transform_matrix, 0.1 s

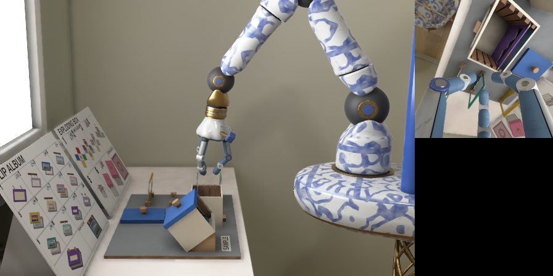R 473 62 135, 13 3 -99, 93 33 13, 30, tips 0 -23 147, 20 11 147, -20 11 146. Base. Camera -2 1423 528, 32 -92 -21, -94 -33 1
matrix: -0.329 0.935 0.133 0.473 0.944 0.329 0.025 0.062 -0.020 0.134 -0.991 0.135; gripper: 0.030; thumb: 0.000 -0.023 0.147; index: 0.020 0.011 0.147; middle: -0.020 0.011 0.146
base: 0.000 0.000 0.000

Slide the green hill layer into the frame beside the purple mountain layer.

matrix: -0.326 0.915 0.236 0.471 0.945 0.325 0.043 0.012 -0.037 0.237 -0.971 0.133; middle: -0.020 0.012 0.146
